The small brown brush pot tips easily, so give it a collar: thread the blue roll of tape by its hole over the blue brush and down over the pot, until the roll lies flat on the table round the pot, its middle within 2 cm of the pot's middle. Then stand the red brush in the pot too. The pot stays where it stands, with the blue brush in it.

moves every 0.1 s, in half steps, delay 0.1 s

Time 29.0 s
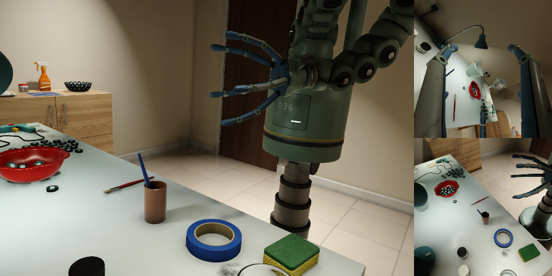C515 R509513419403507475475486596182t500400692i595469692m559581692r441581692l405469692e618466436

hold
R496506497493502495500t500506500i494502500m497495500r503495500l506502500
R493516490483504488500t500512500i489504500m493491500r507491500l511504500
R486528480469508478500t500511500i489504500m493491500r507491500l511504500
R480542472452512466500t500509500i490503500m494491500r506491500l510503500
R475552468442516460500t500506500i490503500m494491500r506491500l510503500
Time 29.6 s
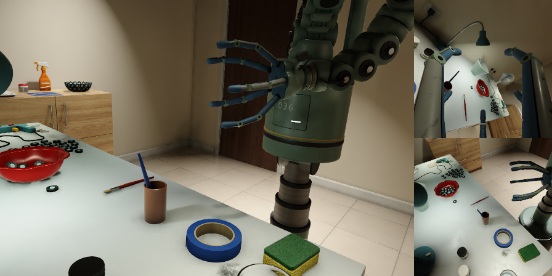C515 R507518416403515478479506598163t500412692i583473692m552571692r448571692l417473692e614464435

R472554467438518457500t500505500i490503500m494491500r506491500l510503500
R475554463438518455500t500505500i496501500m498497500r502497500l504501500e443476488
R477556467437520453500t500507500i497501500m498497500r502497500l503501500e438478488
R478556469438522455500t500502501i492503501m495493501r505493501l508503501e437480489
R480556468439524454500t500515501i471509500m482475500r518475500l529509500e435486494
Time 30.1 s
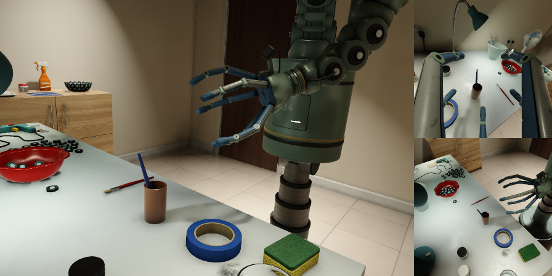C515 R500534407410540481511562577142t500422692i573476692m545562692r455562692l427476692e599458430

R482552469441530453500t500501499i501500499m500501499r500501499l500500499e435486499
R486550471444534454500t500500499i509497499l491497499e435484499
R490548471447536455500t500494499m510514499r490514499e434482497
R495546471448540454500
R494544474451544455500
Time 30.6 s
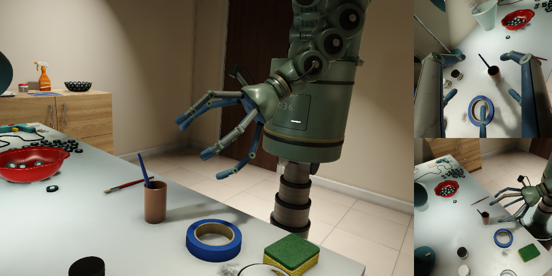C515 R497549399425562480557578526138t500424692i571477692m544561691r456561691l429477692e580454427

R497542472454548456500
R500538473456550457500
R503536474460552455500
R504532476463556456500
R503530479466558459500
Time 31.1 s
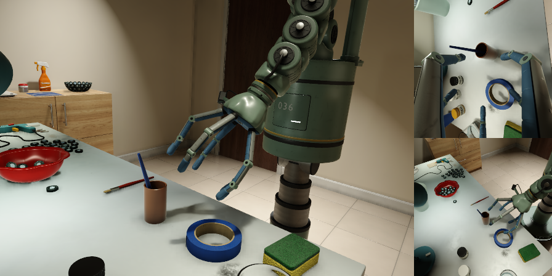C515 R498561392445581482580547463138t500425692i572477692m544561691r456561691l428477692e560451424

R505526479471560459500e434498497
R510524479473562460500e444508499
R512522479476564461500
R512518479481564462500
R513516482486566462500
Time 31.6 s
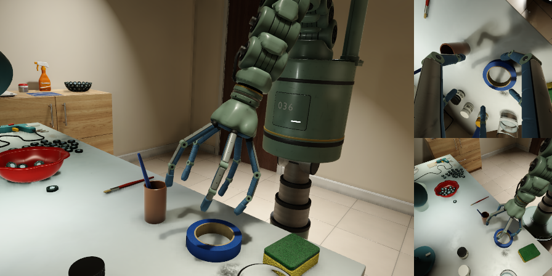C515 R502568386468594486552505415138t500424692i572477692m544561691r456561691l428477692e544451423

R514516484489568463500
R515518481489566463500
R513522482491564464500
R510530488493552472500
R507532492494532483500
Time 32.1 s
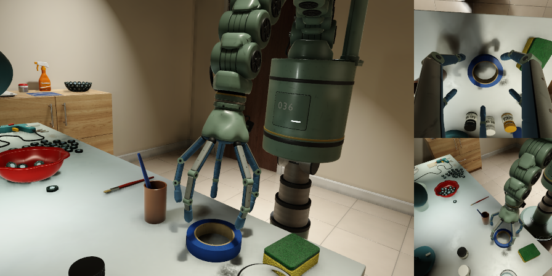C515 R506574382493599488492488401138t500424692i572477692m544561691r456561691l428477692e534459422

R505528497498514492500
hold
R502502499500500500500
hold
hold
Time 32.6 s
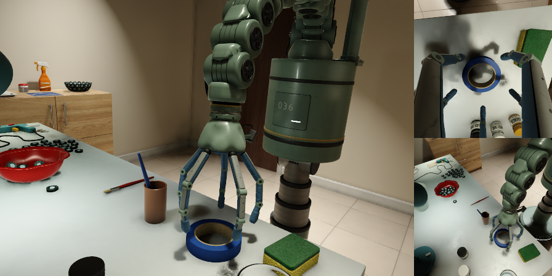C515 R508578381497599488481487403138t500424692i572477692m544561691r456561691l428477692e532465422

R500502500
R501506502
R501510502500502500500
R500512500
R502512499
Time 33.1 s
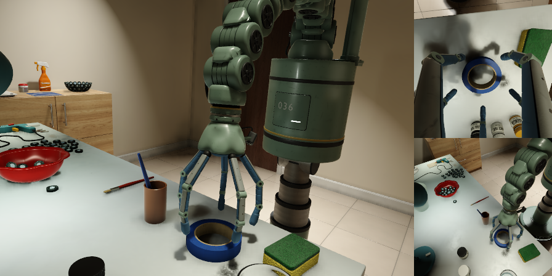C515 R508580381497599488480487403138t500424692i572477692m544561691r456561691l428477692e532466422

R503512501
R503510501
R501510502
R500512500
R500512500
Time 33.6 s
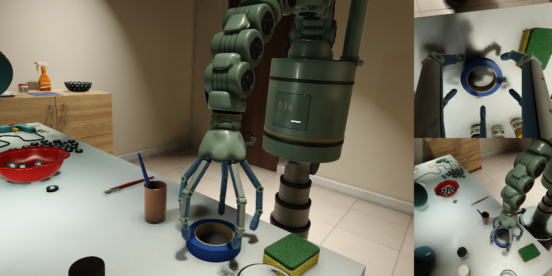C515 R508583381497599488480487403138t500424692i572477692m544561691r456561691l428477692e533468422

R500510500
R500508500
R500510500
R499510498
R499510498
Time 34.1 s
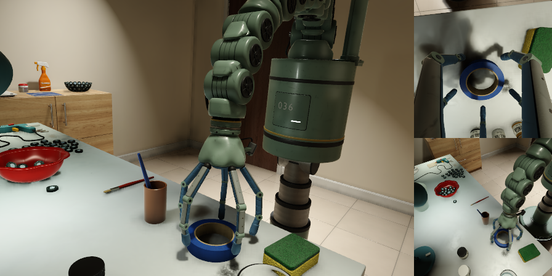C515 R508586381497599488480488403138t500424692i572477692m544561691r456561691l428477692e533471422

R499510498
R500510500
R500510500
R500510500
R500510500
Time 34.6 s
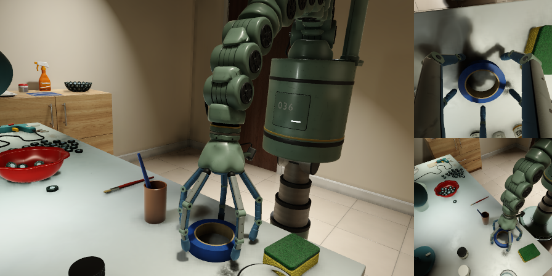C515 R508589381497599488480487403138t500424692i572477692m544561691r456561691l428477692e533474421

R501512502
R501500502
hold
hold
hold
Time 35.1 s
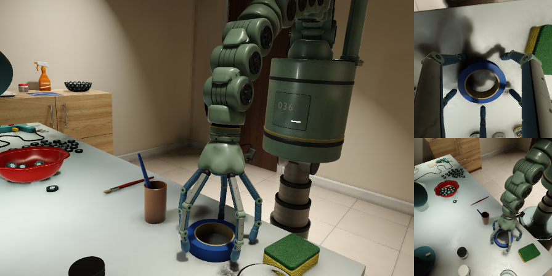C515 R508589381497599488480488403138t500424692i572477692m544561691r456561691l428477692e533475421

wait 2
Rt500508500i496501500m497496500r503496500l504501500
Rt500514500i491503500m494492500r506492500l509503500
Rt500514500i489504500m493490500r507490500l511504500
Rt500506500i489504500m493490500r507490500l511504500
Ri490503500m497496500r503496500l510503500
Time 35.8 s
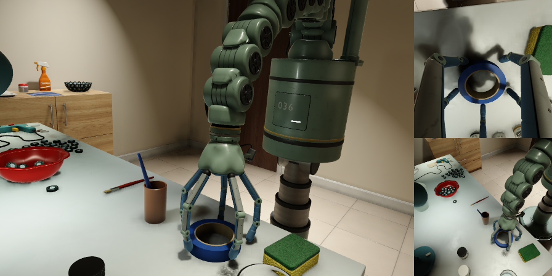C515 R508589381497599488480487403118t500437692i564479692m539554691r461554691l436479692e533475421

Rt500501500i495501500m497496500r500499500l505501500
Rt500505500i496501500m498497500l501500500
Rt500506500i484505499m490486499r510486499l516505499
Rt500521498i463512494m477469494r524467494l538512494
Rt500536493i445518484m466454484r535452485l557518484
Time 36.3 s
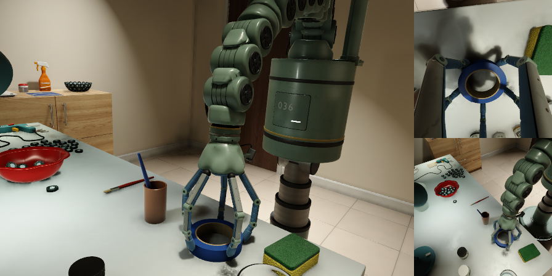C515 R508589381497599488480487403107t500440692i555482692m534547691r464550691l443481692e533475421

R500494500i447517485m468456486r533455487l555518485
R500478500t500530495i452515488m472461488r529460489l549516488
R496454502499502498500t500524497i460513491m476467492r524466492l542513491
R487430504500506500500t500519498i466510494m481473494r520472495l535511494
R473416509500512500500t500516499i470509495m483476496r517475496l531510495
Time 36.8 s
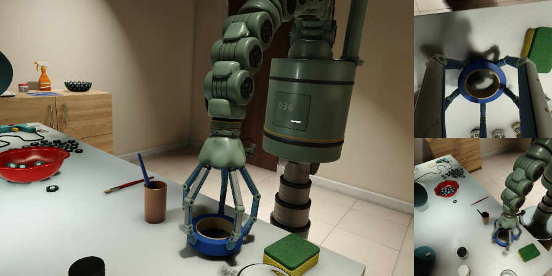C515 R508584381497599487480487403104t500440691i554482691m533545691r465548691l444482691e532470422

R461414517500518500500t500515499i472508496m484478496r516476497l530509496
R447412519500522500500i473508496m485478496r516477497l529508496
R444414521502522499500t500516499i471508495m484477496r517475496l532509495
R443414519502524499500t500517499i469508495m483476496r517474496l533509495
R442416522502524499500i469508495m483475496r517474496l533509495
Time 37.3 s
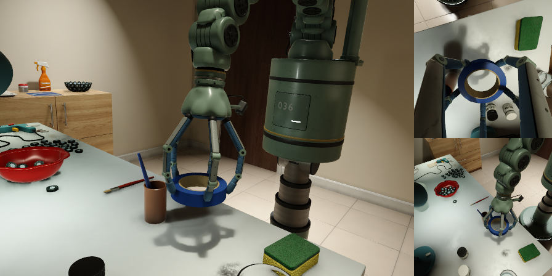C515 R497561386495599487464486408104t500440691i554482691m533545691r465548691l444482692e527451427

R442420522500524500500i469508495r517473496l534509495
R438434524500526500500t500518498i469508494m483475495r517473495l534509494
R430454526501530502500i468508494m483475495r517473495l534509494
R425484528503532501500i468508495r517473496l533509495
R432500525500530500500t500517499i469507495m483475496r517473496l533508495
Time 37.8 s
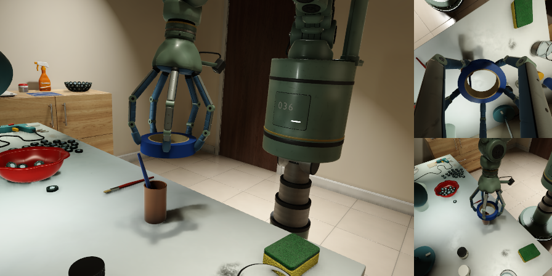C515 R480542393493599489443487419104t500440691i554482691m533545691r465548691l444482691e521443433

R447508519500524500500i469507495m484476496r516474496l532508495
R467504514500514500500i470507495m484476496r516474496l532508495
R486502507501506502500i469507495m484476496r516474496l533508495
Ri469507495m483475496r516473496l533508495
Ri468507495m483475496r516473496l534508495
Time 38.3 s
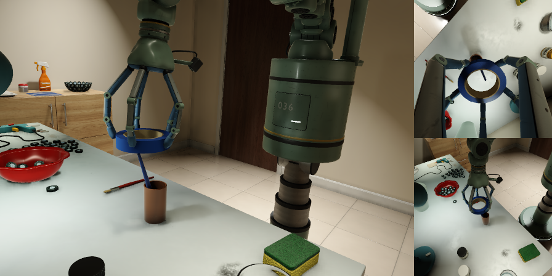C515 R468543398491599491429487431104t500440691i554482691m533545691r465548691l444482692e515451435

Ri468506495m483475496r516473496l534508495
R501506502i468506495m483475496r516473496l534508495
R504520504i468506495m483475496r516473496l534508495
R508536507i468506495m483475495r516473496l534507495
R512548510i468506495m484475495r516472496l534507495
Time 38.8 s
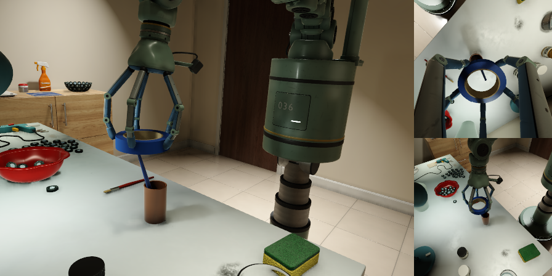C515 R468545398490599491429487431104t500440691i554482691m533545691r465548691l444482692e515451435

R514554511i468506495m484475496r516472496l534507495
R515556513i468506495m484475496r516472496l534507495
R515556513i468505495m484475496r515472496l534507495
R512554512i468505495m484475496r515473496l534507495
R512550510t500518499i468505495m484475496r515473496l534507495
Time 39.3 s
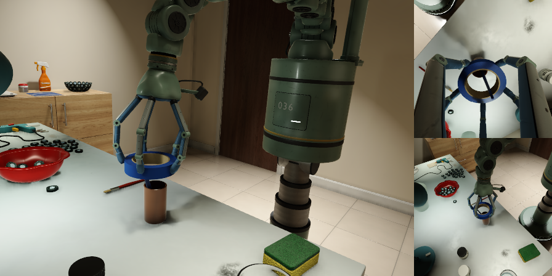C515 R472559401490599491429487431104t500440691i554482691m533545691r465548691l444482692e516456435

R508542507i468505495m484475496r515473496l534507495
R504534503i468505495m484475496r515472496l535507495
R502536504t500518498i467505494m484475495r515472495l535507494
R502544504t500519498i467505494m484474495r516472495l536507494
R504552503i467505494m484474495r515472495l536507494
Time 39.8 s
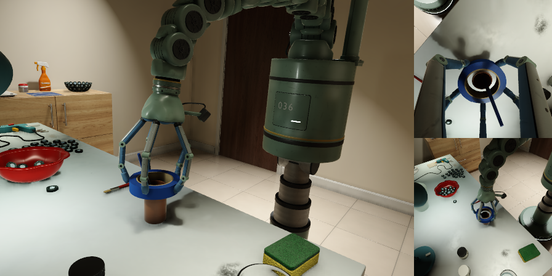C515 R473571402490599491429487431104t500440692i554482691m533545691r465548691l444482692e516464435

R504558503i467505495m484475496r515472496l534506495
R501556502i468505495m485475496r515473496l534506495
R502552504t500518498i468505495m485476496r514473496l533506495e504554500
R501538502i468505495m485476496r514473496l534506495
R500522500i468504495m485476496r514473496l534506495
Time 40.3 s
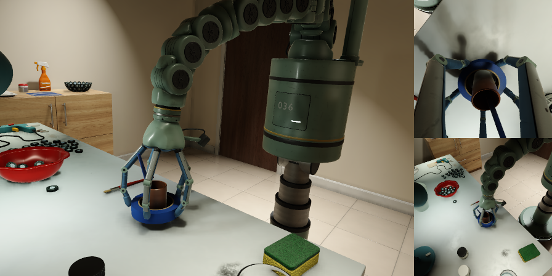C515 R474586403491599492429488431104t500440691i554482691m533545691r465548691l444482692e516477435

R501512502i468504495m485476496r514473496l533506495
Ri468504495m486477496r514474496l533506495
Ri469504495m486477496r513474496l533505495
Ri469504495m486477496r513474496l532505495
R500500500t500511499i481502498m492486498r508484498l520503498
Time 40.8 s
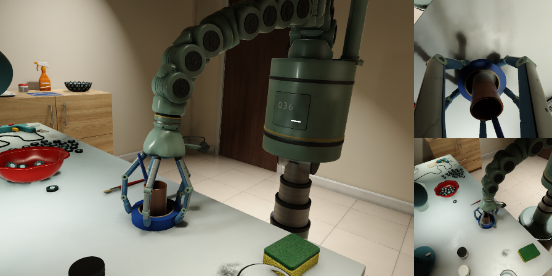C515 R474589403490599491429487431104t500440691i554482691m533545691r465548691l444482692e516480435

Rt500502500i497500500m499498500r501497500l503501500
Rt500499500i501500500m500501500r500501500l499500500
Rt500499500i501500500m501501500r499501500l499500500
Rt500498500i501500500m501501500r499501500l498499500
Rt500498500i502499500m501502500r499502500l498499500
Rt500493500i509497500m505507500r496506500l493498500
Rt500493500i509497500m506508500l493498500
Rt500495500
hold
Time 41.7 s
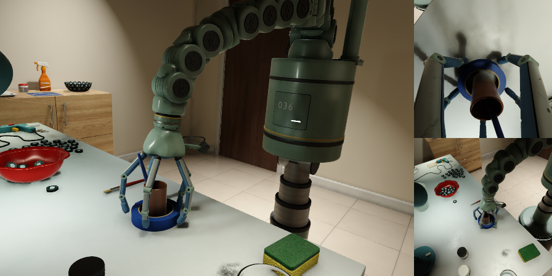C515 R474589403490599491429487431122t500432691i564479692m539553692r460555691l436479692e516480435

hold
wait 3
R500494500
R500476500
R500452500
R500426500
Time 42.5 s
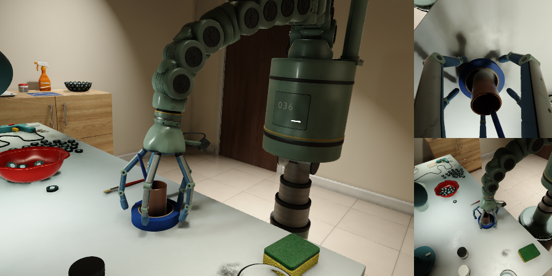C515 R474585403490599491429487431125t500431691i566479692m540556691r460556691l434479692e516478435

R501406502
R508398507
R510396511
R515402517
R515414517
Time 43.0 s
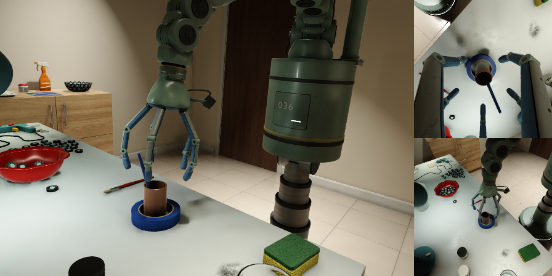C515 R476560405490599490429486431126t500430691i566479692m540556691r460556691l434479692e517454438

R514438515
R507462510
R502482504
hold
hold
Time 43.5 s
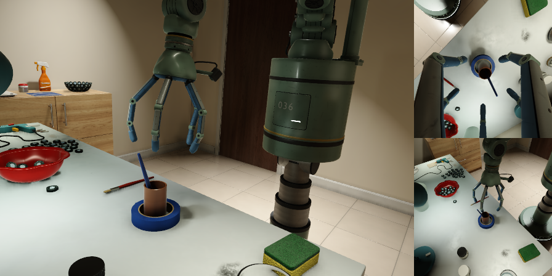C515 R478548407490599491429487431126t500430691i566479692m540556691r460556691l434479692e519439442

hold
R494506510495510498500t500510500i496501500m497496500r503496500l504501500
R486512522489520496500t500515500i491503500m494492500r506492500l509503500
R477518538483532493500t500514500i489504500m493490500r507490500l511504500
R469524549478540491500t500505500i489504500m493490500r507490500l511504500
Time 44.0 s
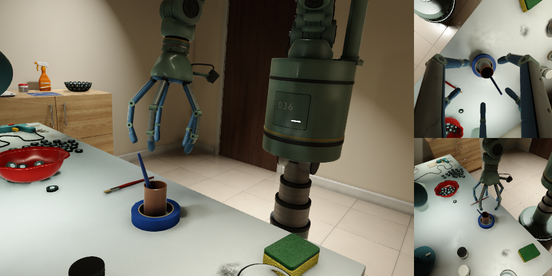C515 R476550410491599487422485439109t500442691i560481691m536550691r464550691l440481692e517440445

R465530555473548491500t500501500i489504500m493490500r507490500l511504500
R466532557471550490500t500501500i489504500m493490500r507490500l511504500
R467532554471552490500t500505500i489504500m493490500r507490500l511504500
R466532553471552490500t500511500i489504500m493490500r507490500l511504500e471530586
R469534551471552490500t500512500i489504500m493490500r507490500l512504500e468530585
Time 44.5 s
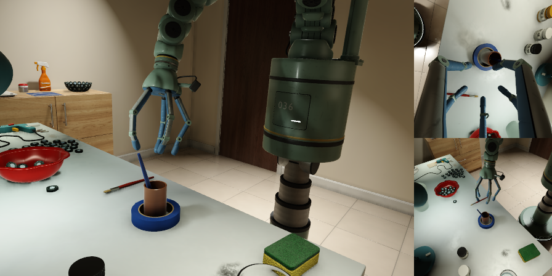C515 R467558424489593466403483485080t500448691i543486692m525535691r475535691l457486692e508445467

R473536549471552490500t500512500i490503500m497496500r503496500l510503500e473534580
R471534550471552490500t500512500i495502500m497496500r503496500l505502500e484540577
R473534549472552489500t500504499i495502499m496495499r504495499l505502499e498546563
R474534546472552489500t500515496i478507493m485480493r515480493l522507493e508552552
R474536542471552492500t500501500i498501500m499499500r501499500l502501500e507552546
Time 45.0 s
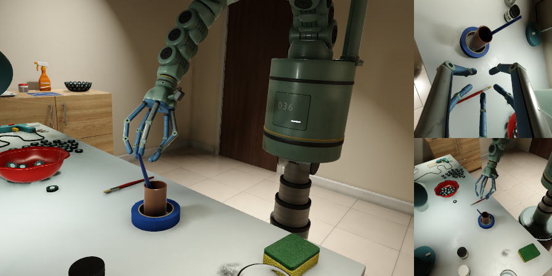C515 R459566436477584450407496536052t500465691i530490691m518525691r482525691l470490691e503455487

R474536542471552492500t500513497i487504496m492490496r507490496l513504496e502550544
R472536543471552490500t500495503i512496504m508511504r492511504l488496504e500550536
R477544538473548491500t500496501e501556520
R479548535476542492500t500493502e504560504
R486544525485528496500e501552497
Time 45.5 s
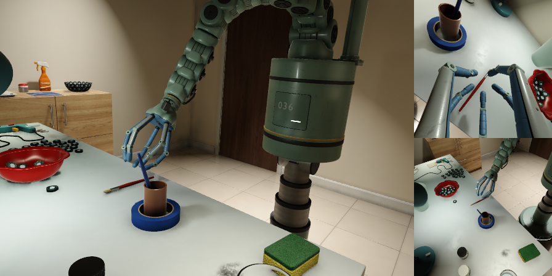C515 R451577447459573445433517572049t500468691i529491691m518525691r482525691l471491691e504470497

R492534511493514499500e496538491
R497522504e496520493
hold
hold
hold
R501510497500502500500t500502500i497501500m498497500r502498500l503501500
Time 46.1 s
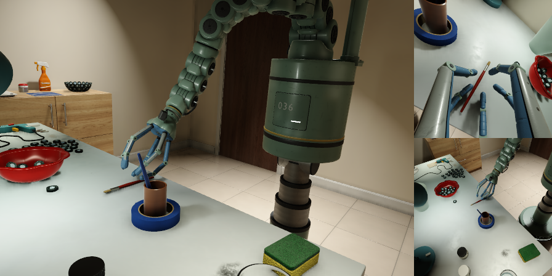C515 R450583449455571445440522577052t500468691i531490692m519526692r481526692l470490692e503478496

R503518496t500504500i495502500m497496500r503496500l505502500
R503522496500502500500t500504500i495502500m497496500r503496500l505502500e496518488
R502520499t500504500i495502500m497496500r503496500l505502500e492516493
R503516501t500504500i495502500m497496500r503496500l505502500e495512498
R504512503t500504500i495502500m497496500r503496500l505502500e496510502
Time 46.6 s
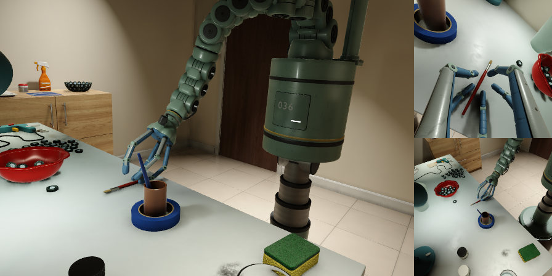C515 R450587448454570446442522578042t500472691i525492692m516522692r484522692l475492692e503482493

R502508504t500504500i495502500m497496500r503496500l505502500e495506503
R502506504t500504500i495502500m497496500r502497500l505502500e495504503
R502506504t500504501i495502500m497496500r502497501l504501501e497504504
R502506504t500504500i495502500m497496500r502497501l504501500
R501506502t500505500i495502500m497496500r502498501l504501500
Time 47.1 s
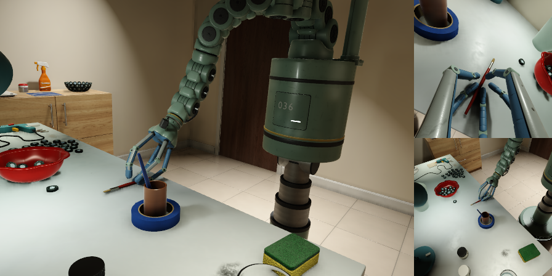C515 R451589449454571446442522578025t500479691i517494692m511515692r490514691l485495691e502483494

R501506502t500506500i495502500m497496500r502497501l505502500
R501506502i495502500m497496500r502497500
Rt500505500i495502500m497496500r503496500l505502500
Rt500505500i495502500m497496500r503495500l506502500
R500506500t500505500i494502500m497496500
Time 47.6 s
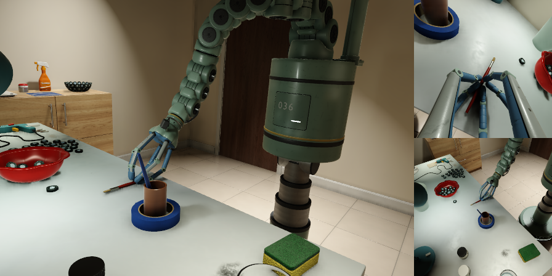C515 R451589450454570446442522578013t500487692i509497692m507509692r492511692l488496692e502484494

Rt500505500i494502500m497495500r504494500l508502499
Rt500506500i495502499m496495499r505493499l509503498
R499506498t500506499m496495499
R499496498t500506499r506492498l510503498
R499484498t500507497i489503495m494492496r507490495l512504495
